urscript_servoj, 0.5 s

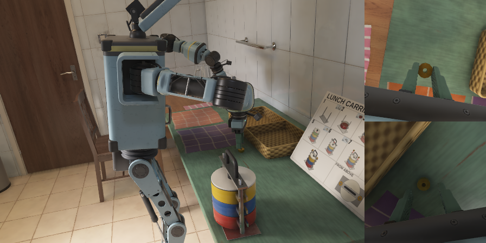R joints 90 45 -107 113 76 -72 -78, 374 -206 905, -1 -1 -100, -51 -86 1, 48. L joints 112 59 -122 105 76 -56 50, 500 352 996, 35 1 -94, -1 -100 -1, 25. Torso joints 518. Base. Camera -19 -1318 1482, 12 92 -36, 98 -17 -11
servoj([1.5632, 0.7938, -1.8654, 1.9800, 1.3214, -1.2631, -1.3688]) # right
rq_move(143) # right
servoj([1.9609, 1.0352, -2.1226, 1.8250, 1.3238, -0.9783, 0.8741]) # left
rq_move(197) # left
set_torso([0.518])
set_base([0.000, 0.000, 0.0000])

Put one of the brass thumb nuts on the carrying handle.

servoj([1.5165, 0.7552, -1.9074, 1.9172, 1.2753, -1.1983, -1.3666]) # right
servoj([1.9593, 1.0346, -2.1230, 1.8237, 1.3240, -0.9771, 0.8735]) # left
rq_move(253) # left
set_base([0.000, 0.000, 0.0001])
